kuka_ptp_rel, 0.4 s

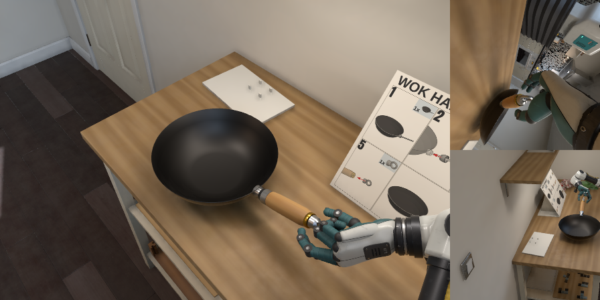R joints 43 34 77 106 -111 -151, 541 -244 126, 53 78 -33, -84 51 -15, 51, tips 15 14 124, 24 80 125, 6 80 125, -10 41 66, -22 40 59. Torso joints 314. Base. Camera 148 -221 732, 63 25 -74, 34 -94 -3

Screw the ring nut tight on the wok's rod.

PTP_REL {A1 -0.11, A2 0.17, A3 0.32, A4 0.27, A5 0.09, A6 0.24}
GRIP(26.1)
SET_thumb({thumb_x -0.7, thumb_y 12.4, thumb_z 0.0})
SET_index({index_x 0.0, index_y -12.0, index_z 0.0})
SET_middle({middle_x 0.0, middle_y -13.5, middle_z 0.2})
